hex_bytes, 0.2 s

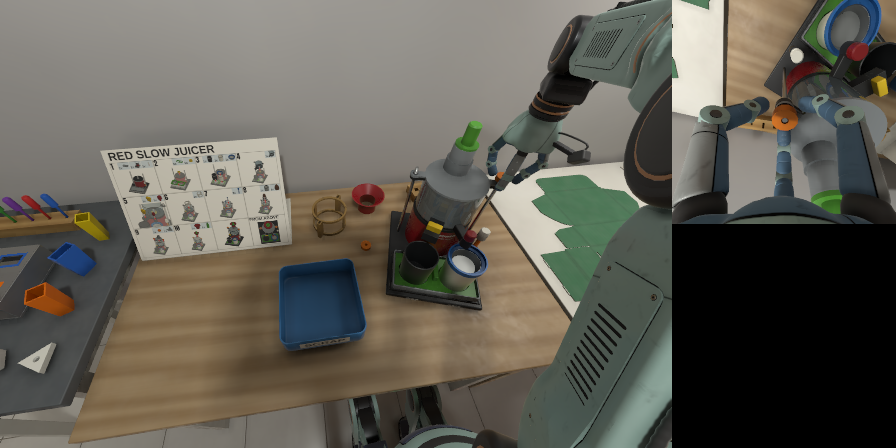R 374 389 447, 0 100 0, -100 0 8, 39, tips 0 -28 147, 24 13 147, -23 14 147. Base. Head -8 51. Camera 644, 0 78 63, 100 0 0

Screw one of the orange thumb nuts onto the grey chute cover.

8008068007FC8012AEB9E800800800800800800800800800800800800800800
